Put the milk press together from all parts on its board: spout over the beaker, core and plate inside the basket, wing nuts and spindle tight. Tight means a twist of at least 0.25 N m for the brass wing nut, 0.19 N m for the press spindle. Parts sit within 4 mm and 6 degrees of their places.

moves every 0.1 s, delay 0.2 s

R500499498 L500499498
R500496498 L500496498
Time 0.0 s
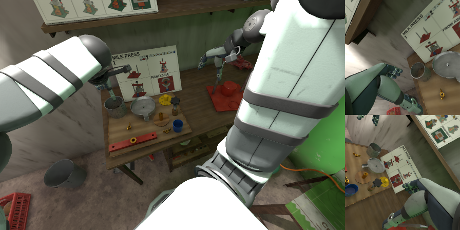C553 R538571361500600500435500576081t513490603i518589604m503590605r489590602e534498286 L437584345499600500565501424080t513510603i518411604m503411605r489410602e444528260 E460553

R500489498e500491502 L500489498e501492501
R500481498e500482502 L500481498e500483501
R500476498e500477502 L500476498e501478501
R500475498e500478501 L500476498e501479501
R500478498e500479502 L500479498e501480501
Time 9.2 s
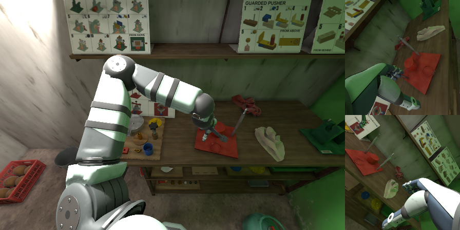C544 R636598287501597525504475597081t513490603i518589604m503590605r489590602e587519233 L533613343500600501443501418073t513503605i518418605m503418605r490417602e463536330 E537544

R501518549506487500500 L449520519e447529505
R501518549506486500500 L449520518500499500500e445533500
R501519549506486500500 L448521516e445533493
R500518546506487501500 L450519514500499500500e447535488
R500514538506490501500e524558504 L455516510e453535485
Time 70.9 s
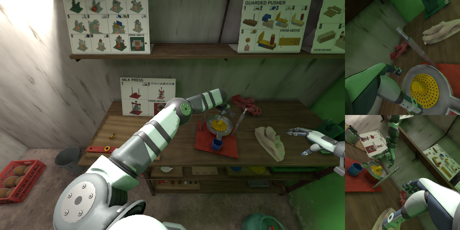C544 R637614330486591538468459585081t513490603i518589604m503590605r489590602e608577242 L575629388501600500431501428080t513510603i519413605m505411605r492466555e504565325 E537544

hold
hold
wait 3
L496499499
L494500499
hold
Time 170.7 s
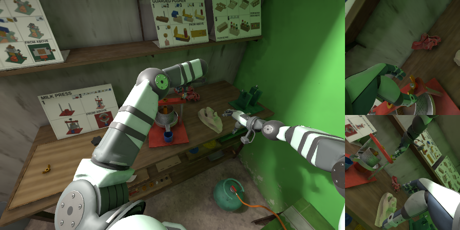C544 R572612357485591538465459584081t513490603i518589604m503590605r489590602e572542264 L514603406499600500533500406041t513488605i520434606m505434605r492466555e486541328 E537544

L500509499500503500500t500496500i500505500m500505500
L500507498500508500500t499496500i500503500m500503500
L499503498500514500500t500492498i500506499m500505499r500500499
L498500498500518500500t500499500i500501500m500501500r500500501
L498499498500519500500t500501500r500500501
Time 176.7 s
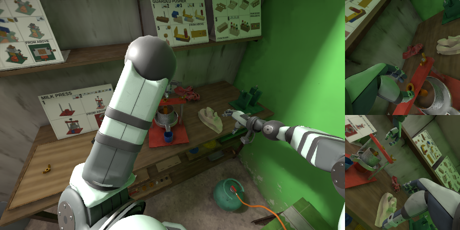C544 R572612357485591538465459584081t513490603i518589604m503590605r489590602e572543264 L489598394502600501493501400032t512483605i520438605m505438605r492466555e491519306 E537544

L451516477500486500500
L450515477500486500500
L450515477500485500500e493500505
L450515477500485500500e492502507
L451516477500485500500e489502510
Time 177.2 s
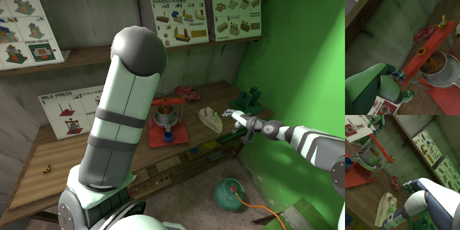C544 R572612357485591538465459584081t513490603i518589604m503590605r489590602e573543264 L460607382502600502522501403032t512483605i520438605m505438605r492466555e487516305 E537544

L451516477501485500500e485502511
L451516476501485500500e483503513
L450515476500486500500e480505514
L450515477500486499500e478506515
L450516477500485499500e476508515
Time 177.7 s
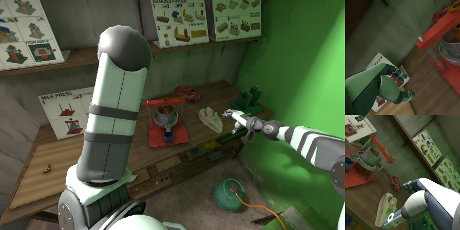C544 R572612357485591538465459584081t513490603i518589604m503590605r489590602e573543264 L437615371502600503545502411032t512483605i520438605m505438605r492466555e478517311 E537544

L450516476500485500500
L452515477500486500500
L451515476500485500500
L450515476501485500500
L450515476501485500500
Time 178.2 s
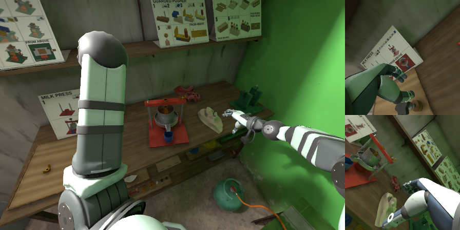C544 R572612357485591538465459584081t513490603i518589604m503590605r489590602e573543264 L409625358503600503569500428032t512483605i520438605m505438605r492466555e463521318 E537544

L451515477500486500500
L451515477500486500500
L451515477500485500500
L451515477500485500500
L451515476500485500500
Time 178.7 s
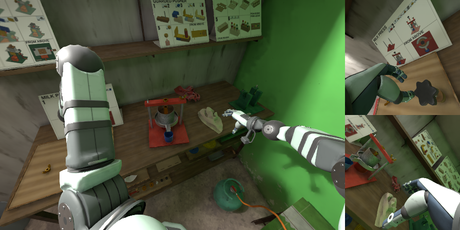C544 R572612357485591538465459584081t513490603i518589604m503590605r489590602e573543264 L384634346503600504586500448032t512483605i520438605m505438605r492466555e445529322 E537544

L451515476501486500500
L451515476501486500500
L452515477500486500500
L452516477500485500500
L452518477500485500500
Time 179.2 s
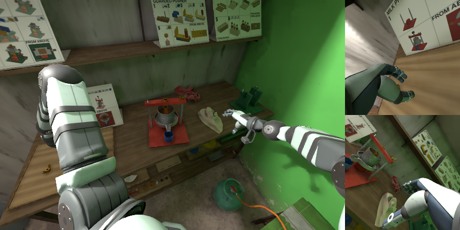C544 R572612357485591538465459584081t513490603i518589604m503590605r489590602e573543264 L358643335502600504596499472032t512483605i520438605m505438605r492466555e428540322 E537544

L453520477500486500500
L454522478500487500500
L460526481500488500500
L469530486501490501500
L481526491501494501500
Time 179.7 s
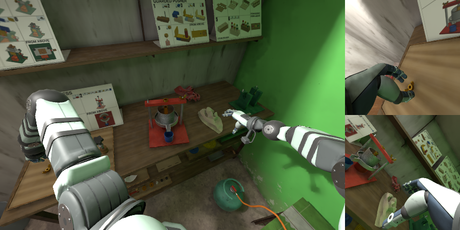C544 R572612357485591538465459584081t513490603i518589604m503590605r489590602e574543264 L335655324502600505600498496032t512483605i520438605m505438605r492466555e412557318 E537544

L493517496
L499508499
L501503499
hold
hold
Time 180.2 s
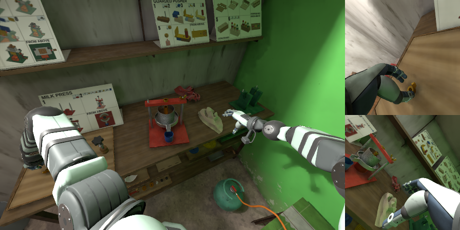C544 R573612357485591538465459584081t513490603i518589604m503590605r489590602e574543264 L332662323501600505600499499032t512483605i520438605m505438605r492466555e407565314 E537544

L500500498
hold
hold
L501499499
hold
L500500497498500500500
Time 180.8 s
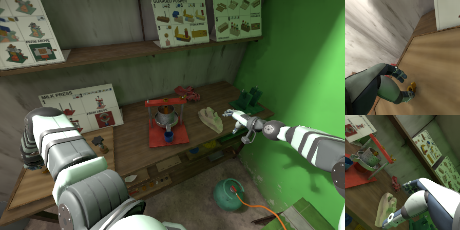C544 R573612357485591538465459584081t513490603i518589604m503590605r489590602e574543264 L332663323501600505600499499032t512483605i520438605m505438605r492466555e407565314 E537544

L500502494496501500500
L501508494496501500500
L501514495
L500513497499500501500
L500508498
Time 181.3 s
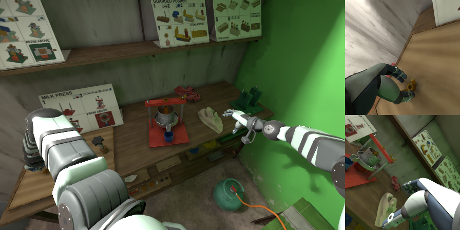C544 R572612357485591538465459584081t513490603i518589604m503590605r489590602e574543264 L332666321501600500600499498032t512483605i520438605m505438605r492466555e407568314 E537544

L500504500
L500502499
hold
hold
hold
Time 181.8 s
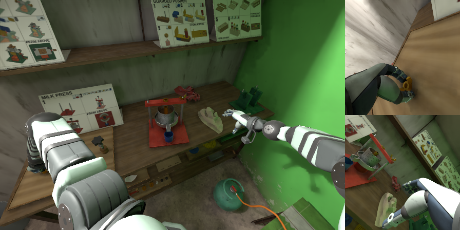C544 R572612357485591538465459584081t513490603i518589604m503590605r489590602e573543264 L332669321500600500600500498032t512483605i520438605m505438605r492466555e406570313 E537544

Lt500497500i500502500m500503500
Lt500495500i500504500m500505500
Li500504500m500505500
Lt500494500i500504500m500505500
Lt500494500i500504500m500505500
Li500504500m500505500
Lt500494499i500505500m500505500
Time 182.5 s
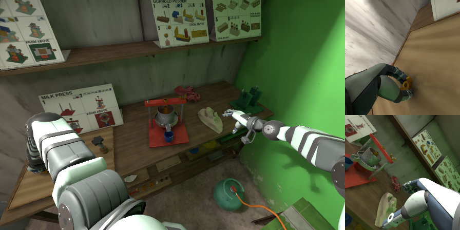C544 R572612357485591538465459584081t513490603i518589604m503590605r489590602e573543264 L332669322501600500600499498022t512479605i520444605m505445605r492466555e405570313 E537544

Lt500493499i500505500m500505500
Lt500497500i500505500m500503500
Lt500499500i500505500m500500499
Lt500496499i500501500m500502499
Lt501491498i499502499m500504498r500500499
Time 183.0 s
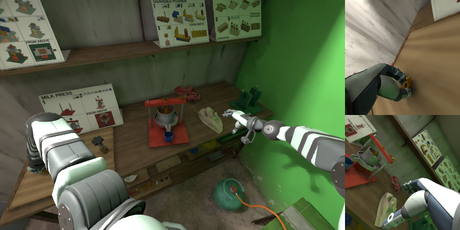C544 R572612357485591538465459584081t513490603i518589604m503590605r489590602e573543264 L332669322500600500600500498014t512477605i520450606m505449606r492466555e406570313 E537544

Li499501499r500500497
Li499502499
Lm500504499
Li500503499r500500498
hold
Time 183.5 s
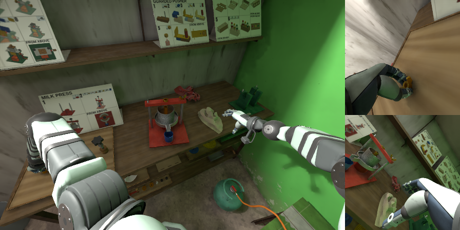C544 R572612357485591538465459584081t513490603i518589604m503590605r489590602e573543264 L332669322501600500600499498014t512476605i520449605m506450606r492466552e406570313 E537544

L500499498
L500493498r500499499
L501487499500501500500
L504482501500503500500
L512480504500506500500
L522478509500511501500
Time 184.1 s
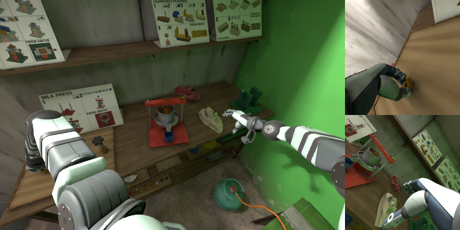C544 R573612357485591538465459584081t513490603i518589604m503590605r489590602e574543264 L333664322501600500600499496013t513476605i520449605m506449606r492465550e408566314 E537544

L531478515501516501500
L536479519501519500500
L536480519500519500500e519474508
L537480519500519501500e519474506
L537480519501519501500
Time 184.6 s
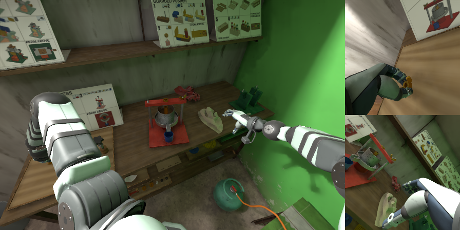C544 R572612357485591538465459584081t513490603i518589604m503590605r489590602e573543264 L348654330499600500595501469013t513476605i520449605m506449606r492465550e417553320 E537544

L537480519501520500500
L537480518500520500500
L537481518500519500500
L537481519500519500500
L537481519500520500500
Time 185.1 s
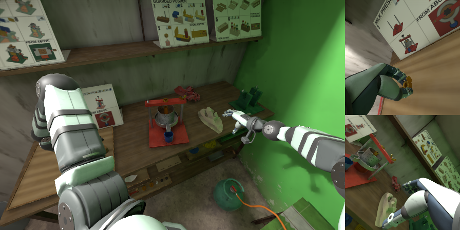C544 R572612357485591538465459584081t513490603i518589604m503590605r489590602e573543264 L369643342498600502577503436013t513476605i520449605m506449606r492465550e428542323 E537544

L537481519500520500500
L537481518501519500500
L538480519501520500500
L537480519500520500500
L536481518500519500500
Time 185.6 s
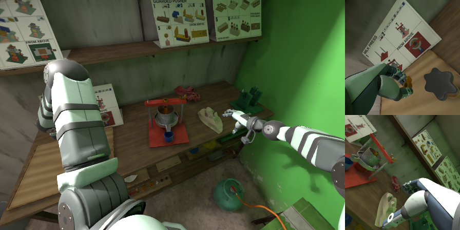C544 R572612357485591538465459584081t513490603i518589604m503590605r489590602e573543264 L386634352498600503552504415013t513476605i520449605m506449606r492465550e438533323 E537544

L537481518500519500500
L537481519500520500500
L537481519500520500500
L537480519501520500500
L538480519501519500500
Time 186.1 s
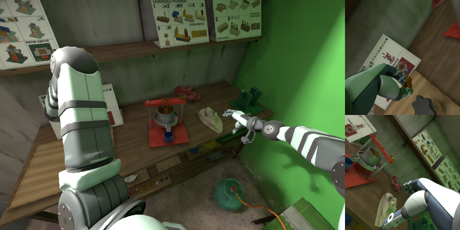C544 R572612357485591538465459584081t513490603i518589604m503590605r489590602e573543264 L405625362498600504519504402013t513476605i520449605m506449606r492465550e447526321 E537544

L537480518500519501500
L537480518500520501500
L537481518500520500500
L537481519500519500500
L536480519500519500500
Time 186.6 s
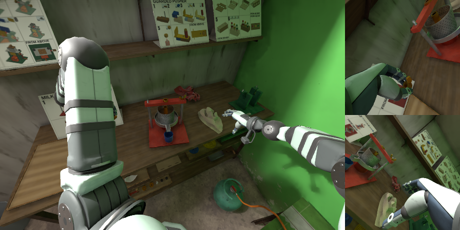C544 R572612357485591538465459584081t513490603i518589604m503590605r489590602e573543264 L426614374499600505480504402013t513476605i520449605m506449606r492465550e455522318 E537544

L537480519500520500500
L537481518500520500500
L537481518500519500500
L537481519500519500500
L537482519500519501500
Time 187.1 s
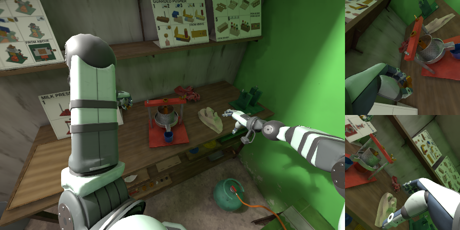C544 R572612357485591538465459584081t513490603i518589604m503590605r489590602e573543264 L443605384500600505450504414013t513476605i520449605m506449606r492465550e460521318 E537544

L537483518500519501500
L536484517500519500500
L530488514500516500500
L520496510500511500500
L511503505501506500500
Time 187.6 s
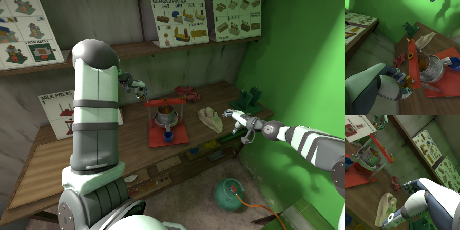C544 R572612357485591538465459584081t513490603i518589604m503590605r489590602e573543264 L463597395500600504423503437013t513476605i520449605m506449606r492465550e459525321 E537544

L505508501
L502509499
L501507498
L500505498
hold
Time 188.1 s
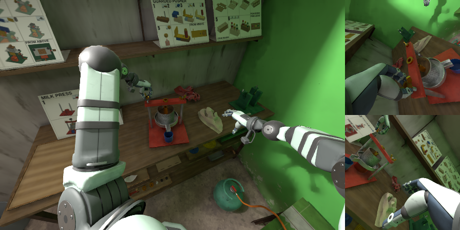C544 R572612357485591538465459584081t513490603i518589604m503590605r489590602e573543264 L465601396500600505421503439013t513476605i520449605m506449606r492465550e459528324 E537544

hold
L500499498
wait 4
L501499499
L502499499
L501499499
hold
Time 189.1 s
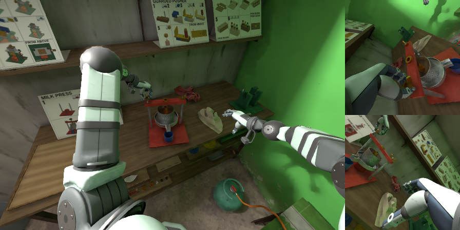C544 R572612357485591538465459584081t513490603i518589604m503590605r489590602e573543264 L465602397501600505421503439013t513476605i520449605m506449606r492465550e459528324 E537544

hold
L500500500
L499501501
L499502502
L499502502
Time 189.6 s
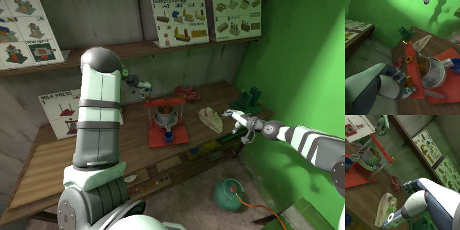C544 R572612357485591538465459584081t513490603i518589604m503590605r489590602e573543264 L465602398500600505421503439013t513476605i520449605m506449606r492465550e459529325 E537544

hold
hold
hold
L500501499
L499503500
L499504499
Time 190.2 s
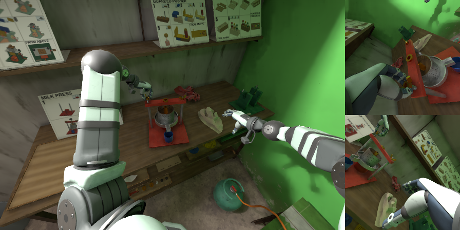C544 R572612357485591538465459584081t513490603i518589604m503590605r489590602e573543264 L464603399500600505421503439013t513476605i520449605m506449606r492465550e458530326 E537544

L500504498
L500503498
L500503498
hold
hold
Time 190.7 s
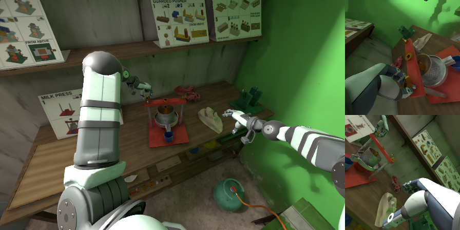C544 R572612357485591538465459584081t513490603i518589604m503590605r489590602e573543264 L464605399501600505421504439013t512475605i520450605m506449606r492465550e458532327 E537544

hold
L500499498
L500497497
L500496496503500500500
L500496495506501499500
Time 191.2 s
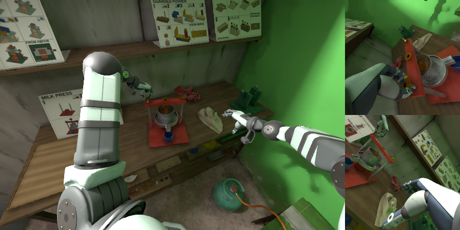C544 R572612357485591538465459584081t513490603i518589604m503590605r489590602e573543264 L464605399500600505421503439013t512475605i520450605m506449606r492465550e458531326 E537544

L501496495506501499500
L501497496504500499500
L500498497
L500499498501500499500
hold
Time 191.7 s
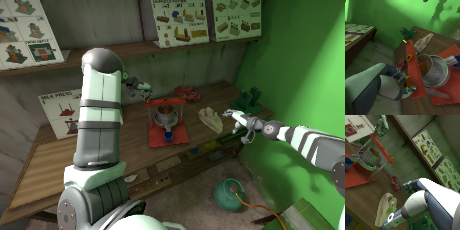C544 R572612357485591538465459584081t513490603i518589604m503590605r489590602e573543264 L464604398502599512421509440013t513476605i520450605m506449606r492465550e459529325 E537544

L500499498501500500500
hold
hold
L501501498
L500503498
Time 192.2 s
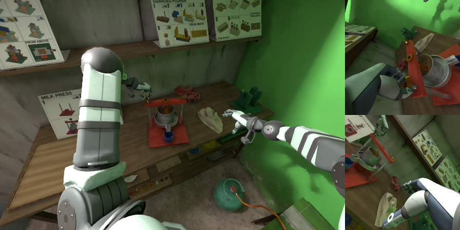C544 R572612357485591538465459584081t513490603i518589604m503590605r489590602e573543264 L464604398502599513421510440013t513476605i520450605m506449606r492465550e459529324 E537544

L500504498
L500502498
L500501498
hold
hold
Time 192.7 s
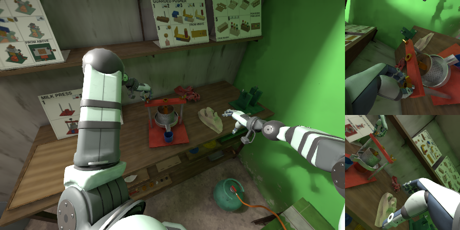C544 R572612357485591538465459584081t513490603i518589604m503590605r489590602e573543264 L464605398502599513421510440013t513476605i520450605m506449606r492465550e459529325 E537544

hold
L501502498
L501504498
L500505498
L500504498
hold
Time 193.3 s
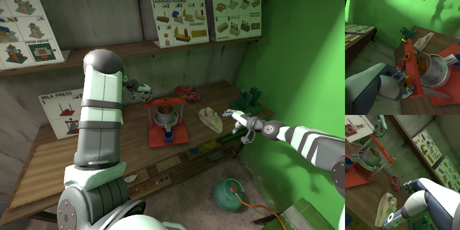C544 R572612357485591538465459584081t513490603i518589604m503590605r489590602e573543264 L464607398502599513421510440013t513476605i520450605m506449606r492465550e460530326 E537544

L501501498
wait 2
Lt500494499i500501500r500500499
Lt500498500m500501500r500500499
Lt500501500i500499500m500499500r500500501
Lr500500501
Lm500499500
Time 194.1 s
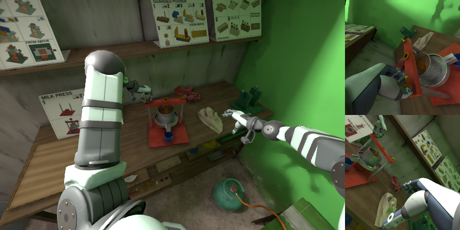C544 R572612357485591538465459584081t513490603i518589604m503590605r489590602e573543264 L464608398502599513421510440016t512477605i520449605m506449606r492465550e460531326 E537544

Lt500501500i500498500m500499500
Lt500503500i500496500m500497500
Lt501506499i500493500m500492499r500500501
Lt501508499i500491500m500490499r500501503
Lt500509499i500489500m500489499r500501504
Lt500509500i500489500m500489500
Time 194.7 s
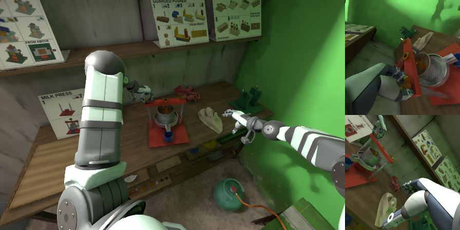C544 R572612357485591538465459584081t513490603i518589604m503590605r489590602e573543264 L464608398502599513421510440025t512481605i520444605m506443605r492465551e460531326 E537544

Lt500508500i500490500m500490500r500500502
L500499498
hold
hold
hold
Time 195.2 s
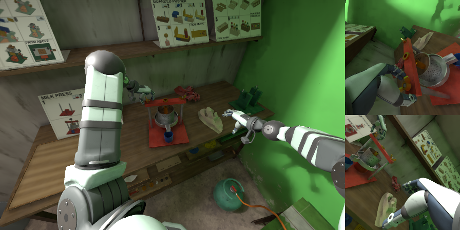C544 R572612357485591538465459584081t513490603i518589604m503590605r489590602e573543264 L464608398502599513421510440051t513493604i520429605m506428605r492466555e460531326 E537544

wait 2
L500494502496500500500
L499490506492500500500
L499492512491497500500
L501497517493493500500
L507498521496491500500
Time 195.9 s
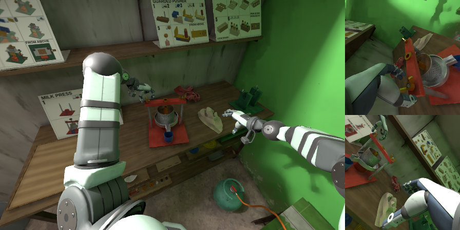C544 R572612357485591538465459584081t513490603i518589604m503590605r489590602e573543264 L464606401502600504421504438052t513493604i520429605m506428605r492466555e456534328 E537544

L514498521499491500500
L521498512500491500500
L527498501501491500500
L524499487501491500500t500496500
L515499477501491500500t502495500
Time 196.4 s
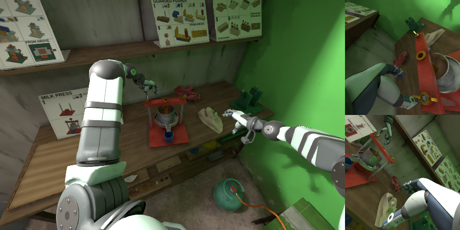C544 R572612357485591538465459584081t513490603i518589604m503590605r489590602e573543264 L473606409502600501434502425055t510497604i520429605m506428605r492466555e461536329 E537544

L500499472500491500500t504495501
L487500473500491500500t506497501
L474500483500491500500t505500501
L468500497500491500500t503503500
L471500512500491500500t501504500
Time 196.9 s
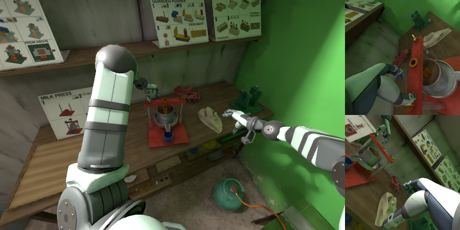C544 R572612357485591538465459584081t513490603i518589604m503590605r489590602e572543264 L467606399502600501447502416047t515488605i520429605m506428605r492466555e467526322 E537544

L481499522500491500500t498505500
L496499526500491500500t496504500
L510498524500491500500t494502499
L521498515500491500500
L527498503501491500500t496496500
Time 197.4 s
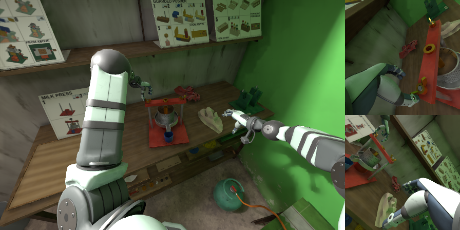C544 R572612357485591538465459584081t513490603i518589604m503590605r489590602e573543264 L464606410502600500462501408057t513498604i520429605m506428605r492466555e465531326 E537544

L525499489501491500500t499494500
L518499477500491500500t502494500
L504499471500491500500t505495501e522487485
L491500471500491500500t508499501e514489487
L477501480500491500500t506502501e502494494
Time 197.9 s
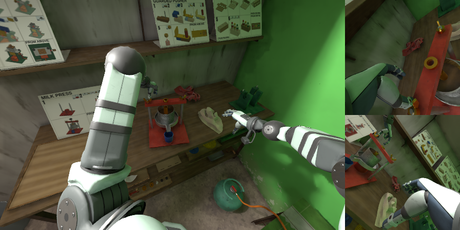C544 R572612357485591538465459584081t513490603i518589604m503590605r489590602e573543264 L470606403502600501477501403047t510488604i520429605m506428605r492466555e476526320 E537544

L469500493500491500500t503504500
L470499509500491500500
L477499520500491500500t498504500
L492499525500491500500t496503500
L507498524500491500500t495500500
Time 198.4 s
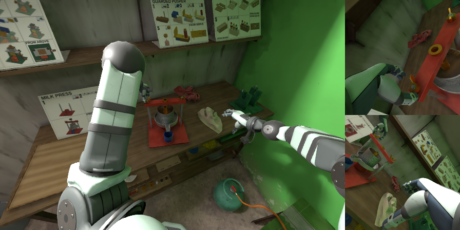C544 R572612357485591538465459584081t513490603i518589604m503590605r489590602e572543264 L459606405502600501492501400053t517494604i520429605m506428605r492466555e473526321 E537544

L520498516500491500500t496497500
L527498505501491500500t498495500
L526499490501491500500t501494500
L520499478500491500500t504494501
L506500471500491500500
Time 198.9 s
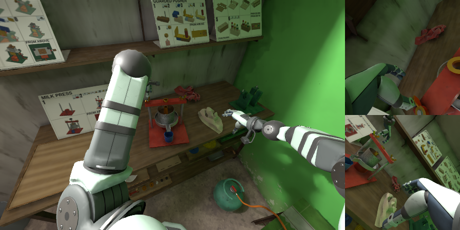C544 R572612357485591538465459584081t513490603i518589604m503590605r489590602e573543264 L466606411502600501508501400053t507494604i520429605m506428605r492466555e480529322 E537544

L492501470500491500500t506500501
L478501478500491500500t503503500
L470500489500491500500t501504500
L470499504500491500500t499505500
L476499516500491500500t497504500
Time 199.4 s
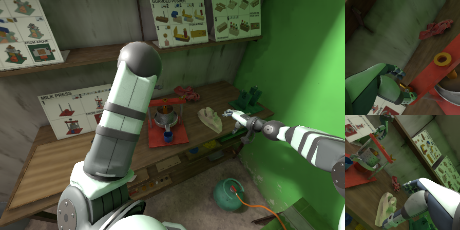C544 R572612357485591538465459584081t513490603i518589604m503590605r489590602e572543264 L461607401502600501524501403048t517490605i520429605m506428605r492466555e482524316 E537544

L489499524500491500500t495502499
L503498525500491500500t494498499
L517498518500491500500
L526498507500491500500t499494500
L527499492501492500500t502495500
